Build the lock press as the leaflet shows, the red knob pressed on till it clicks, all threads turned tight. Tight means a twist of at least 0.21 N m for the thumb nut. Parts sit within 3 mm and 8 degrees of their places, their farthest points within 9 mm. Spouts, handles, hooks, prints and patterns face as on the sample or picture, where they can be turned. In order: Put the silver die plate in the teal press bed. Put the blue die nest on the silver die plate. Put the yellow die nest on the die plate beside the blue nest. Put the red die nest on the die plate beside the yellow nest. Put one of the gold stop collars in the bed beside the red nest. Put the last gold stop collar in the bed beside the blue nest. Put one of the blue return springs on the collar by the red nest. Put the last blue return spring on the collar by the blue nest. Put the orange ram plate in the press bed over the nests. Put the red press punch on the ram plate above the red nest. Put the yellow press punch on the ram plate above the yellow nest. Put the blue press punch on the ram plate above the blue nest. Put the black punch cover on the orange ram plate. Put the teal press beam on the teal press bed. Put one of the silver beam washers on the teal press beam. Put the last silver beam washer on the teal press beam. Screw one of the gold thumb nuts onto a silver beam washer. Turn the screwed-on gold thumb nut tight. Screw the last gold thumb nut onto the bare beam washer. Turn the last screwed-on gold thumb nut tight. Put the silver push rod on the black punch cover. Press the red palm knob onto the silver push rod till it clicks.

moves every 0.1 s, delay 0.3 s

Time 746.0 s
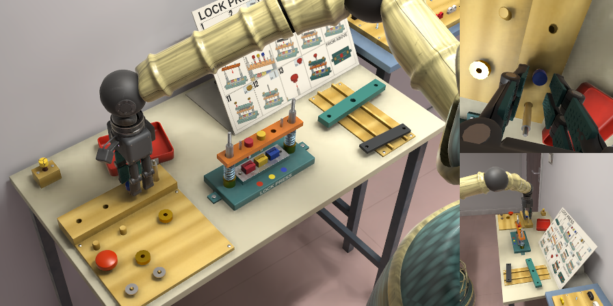C545 R452760494499600501438499579033e563656508

hold
R499499500
R499493500500500500492
R500486499
R500479499
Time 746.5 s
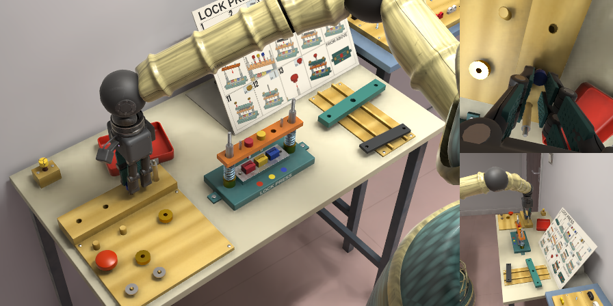C545 R452760494499600500438499579017e563656508

R502474500
R508468503
R516466506
R530469511
R541475515
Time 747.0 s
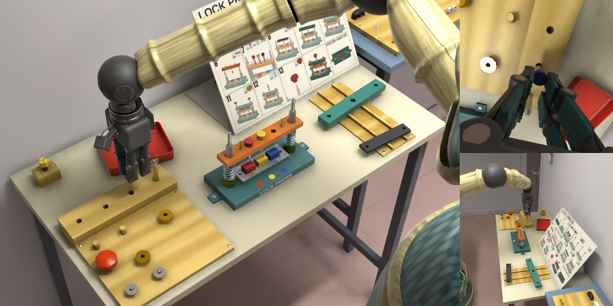C545 R454746495499600501438499579017e566650508

R546478517
R548479517
R548480517
R548481517
R548484517
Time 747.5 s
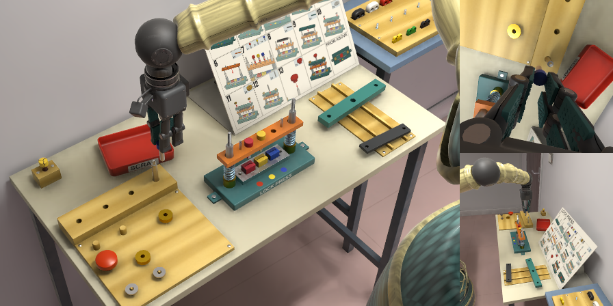C545 R474734502498600501438498579017e590641513

R549487518
R550491518
R551494518
R551498518
R549502518
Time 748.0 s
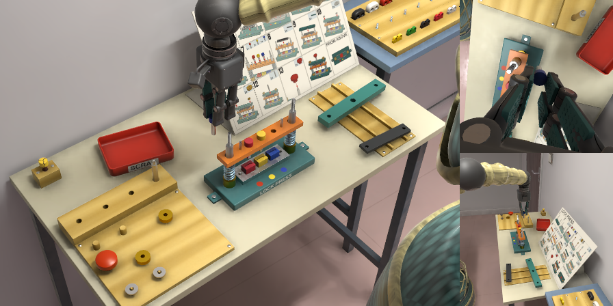C545 R504726513498600501438498579017e618637516

R541509515
R531514511
R518516507
R506513503
R501509500
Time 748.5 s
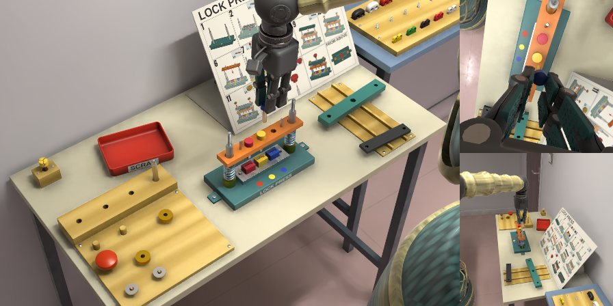C545 R524729521499600501438498579017e642642516

R500504499
hold
hold
hold
R500503501500499500500
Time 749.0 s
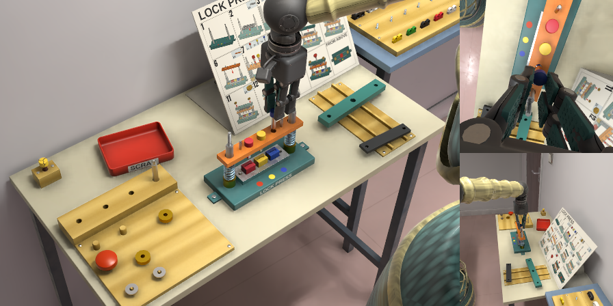C545 R526733521499600501438499579017e643643516

R500506501
R500507501499500501500
R500508500
R500513500500500500500
R500518500
R499517500
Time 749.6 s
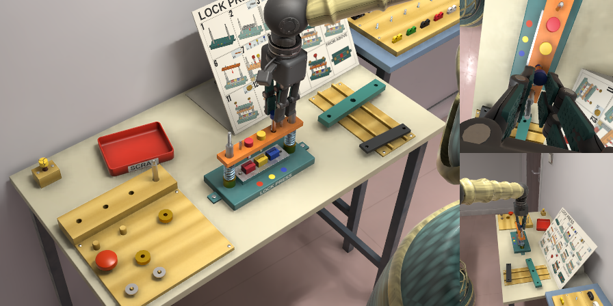C545 R526736522498600500438499578017e643645517

R499514500
R500509500
R500505500
R500502500
hold
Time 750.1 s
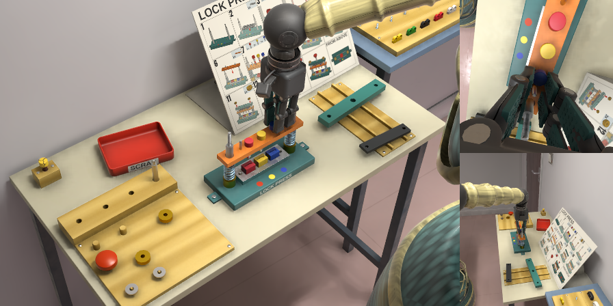C545 R526744522499600500438499578017e641648518

hold
R499501500500500500510
hold
hold
hold
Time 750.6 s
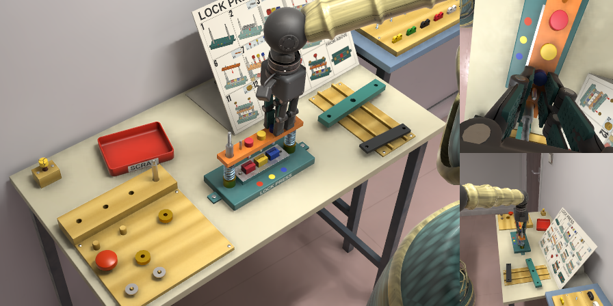C545 R526745522498600500438499578021e641648518

R500496499
R500490499
R501479500
R502466500
R507459501500500500514
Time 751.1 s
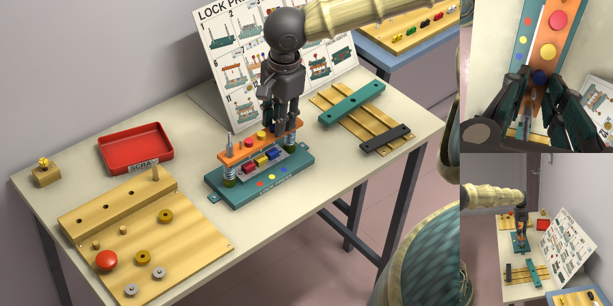C545 R526743522498600500438499578027e642647518

R517461503500501500500
R529473506
R540489510500502499500
R546503511500502499500e544517492
R547511511500502499500
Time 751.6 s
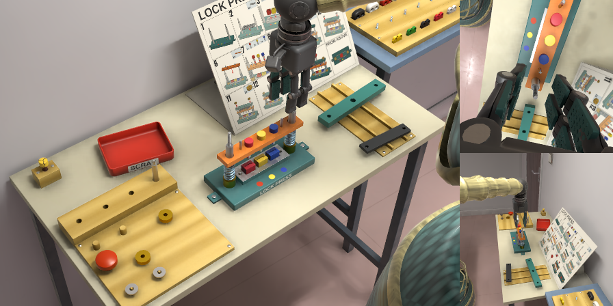C545 R534725524498600500438498579041e653642514

R547516511500502499500
R547520511500502499500
R545523510500502499500
R544526510500502500500
R543527510500502500500
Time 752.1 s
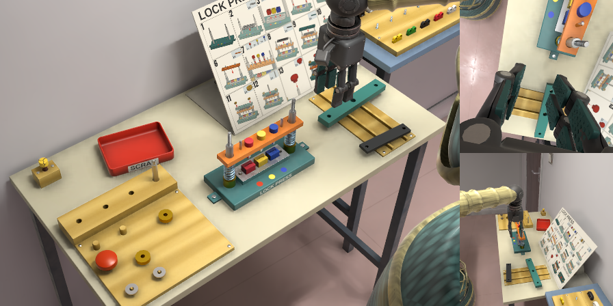C545 R559731530499600501441499581041e677653508

R542527510500502499500
R538531509501502499500
R530537507
R521537504500501499500
R511531502
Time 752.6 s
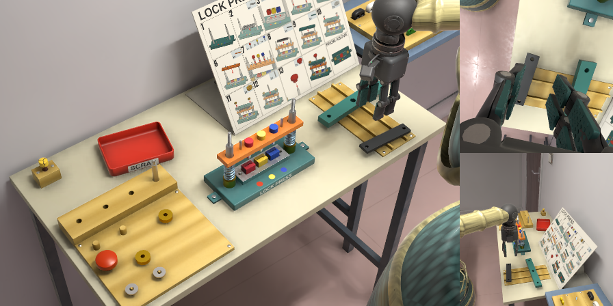C545 R583746536498600501445498583041e697669500

R504522501
R501512500
R500505499
hold
hold
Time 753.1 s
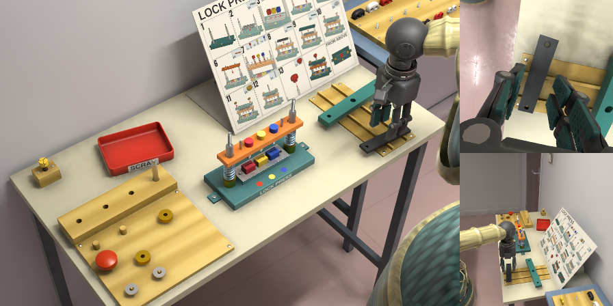C545 R589761538499600501445499584041e700675499

hold
R499505500
R499512500
R500514499
R500512499
R500507499
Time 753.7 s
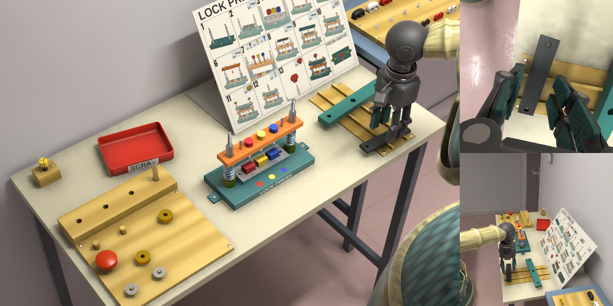C545 R589764538499600501445499584041e700675500

hold
hold
R499499500500500500479
hold
hold
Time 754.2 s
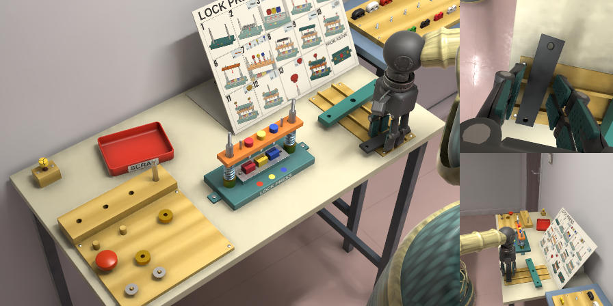C545 R589768537499600501445499584041e699675500

hold
R500499499
R500493499
R498487498500500500490
R489483493
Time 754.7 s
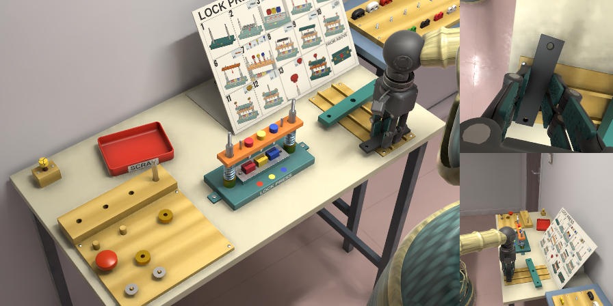C545 R589768538499600501445499584027e699675500

R478480488500499500500e487491508
R467479482
R460481477500498500500
R457481476
R457480476500498500500
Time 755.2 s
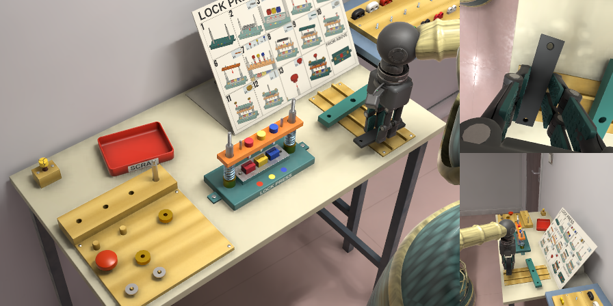C545 R581759533499600501445499583027e694671503

R458480476
R458481476500498501500
R457480476500498501500
R456480476499498500500
R455481479499498500500e457483510
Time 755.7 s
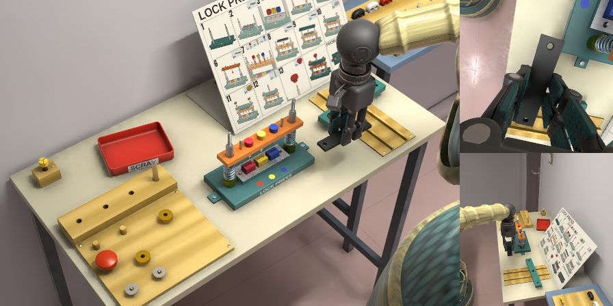C545 R555747518499600501441499581027e673656511

R454482483e456484508
R453483491500499501500
R452484498500498501500
R458488506
R468493512
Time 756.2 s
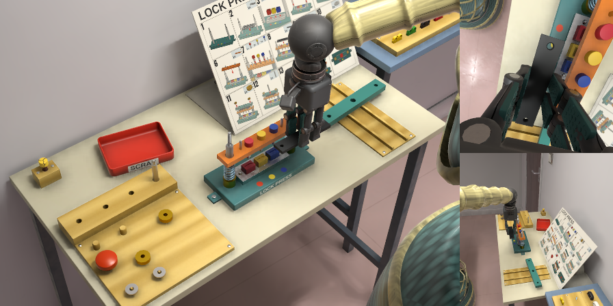C545 R530737509500600500439499579027e648645516

R480498512
R490502508
R496504503
R499503501
hold
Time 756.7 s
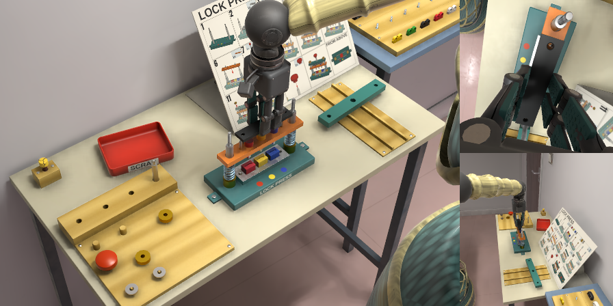C545 R517735514499600500438499579027e633643517

R500500500
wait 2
R500503500
R500507500
R500510500
R500509499
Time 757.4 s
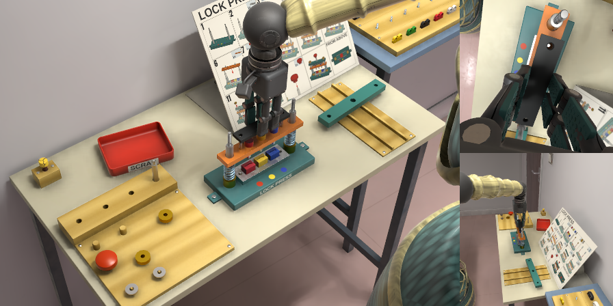C545 R517736514499600500438499579027e632643518

R500508499
R500508500
R500506500500499500500
hold
R500502500500500500500
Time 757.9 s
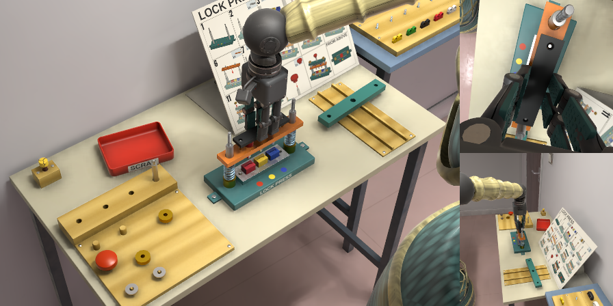C545 R517741514499600501438499579027e631645518

hold
R500502500500500500510
R500502500500500500509
hold
hold
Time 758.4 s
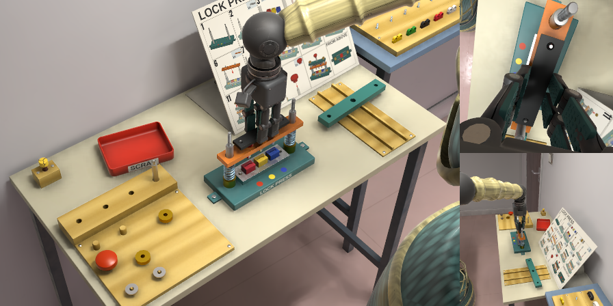C545 R517741514500600501438499578027e631645518

R500499499
hold
R500498500
R500493500
R501485500500500500512
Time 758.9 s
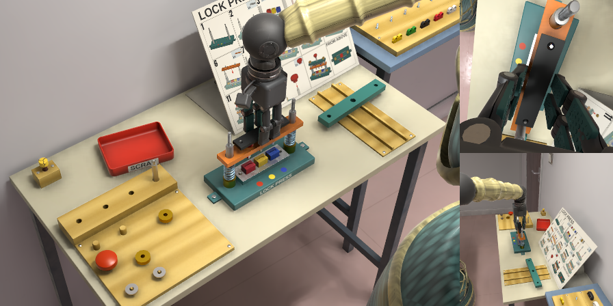C545 R517742514500600501438499578036e631645519

R505474504
R510466509
R521471519500499500500
R530483528
R536494534499499500500
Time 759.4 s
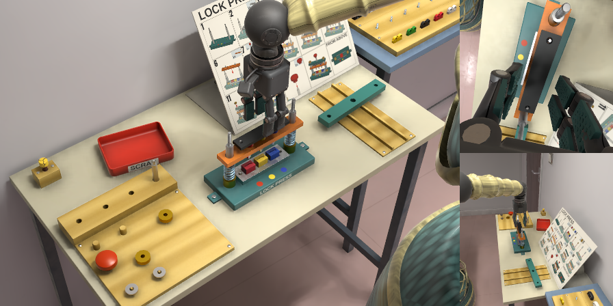C545 R519731516499600501438499578048e636641517

R538501535500498500500e538516498
R539506535
R538510534500499500500
R537515534500499499500
R537518534500498499500
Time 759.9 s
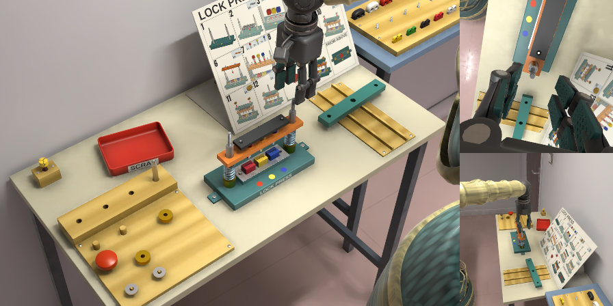C545 R540729536499600501436498577048e656647515

R535519533
R535520532
R535521532501499500500
R534523531
R530529528500499500500
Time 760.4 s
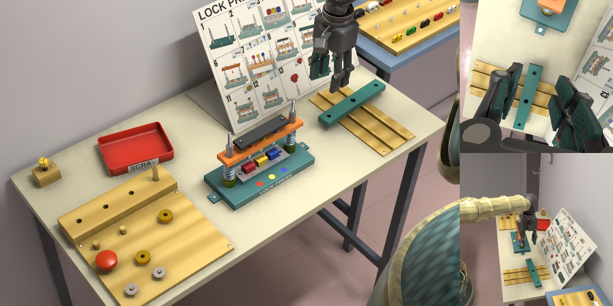C545 R559738553499600500434499575048e670656513

R524534522500499499500
R515534513501499499500
R507528506
R502517501e500509502
R500508500
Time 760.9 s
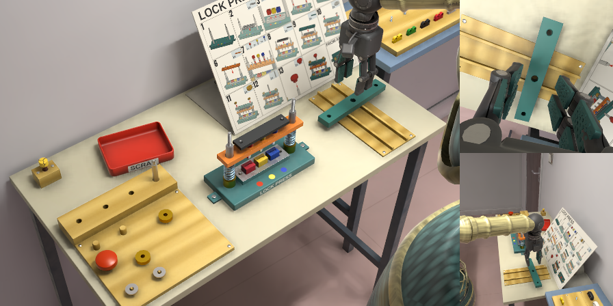C545 R573756567499600500432499574048e676665512

hold
hold
R499499499
hold
R499500499
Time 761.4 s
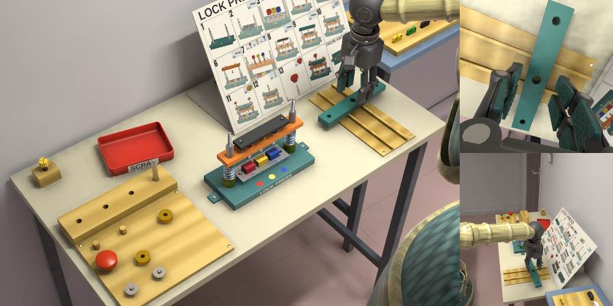C545 R574759567499600501433499574048e676667513

R499503499
R499507499
R500512499
R500514500
R500513500
R500509499
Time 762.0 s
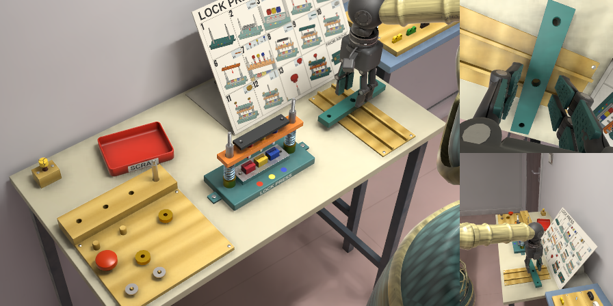C545 R574763567499600501432499574048e676668513

R500504499
R499501499
R499500500500501500478
hold
R500499499500500500500
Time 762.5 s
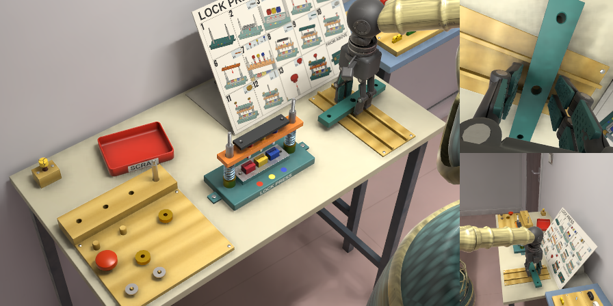C545 R574767567499600501433499574048e675669514

R500499499
R500498499
R500492500
R499483500500500500490
R499468499
